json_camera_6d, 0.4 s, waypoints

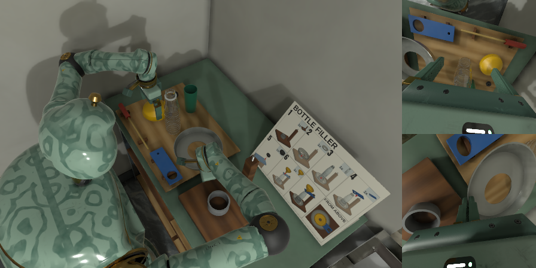R 6 126 1070, -10 28 95, -24 -94 25, 3. L -187 -105 1111, -2 60 80, -54 -68 49, 110. Base. Camera 1845, 2 -59 -80
{"right": {"position": [0.006, 0.126, 1.070], "rotation": [-0.966, 0.199, -0.164, -0.235, -0.940, 0.248], "gripper": 0.003}, "left": {"position": [-0.187, -0.105, 1.111], "rotation": [-0.841, 0.422, -0.338, -0.541, -0.684, 0.490], "gripper": 0.110}, "base": [0.000, 0.000, 0.000]}

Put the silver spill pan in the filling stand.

{"right": {"position": [0.028, 0.198, 0.987], "rotation": [-0.969, 0.186, -0.160, -0.223, -0.941, 0.256], "gripper": 0.000}, "left": {"position": [-0.187, -0.105, 1.111], "rotation": [-0.841, 0.423, -0.338, -0.541, -0.684, 0.489], "gripper": 0.110}, "base": [0.000, 0.000, -0.001]}
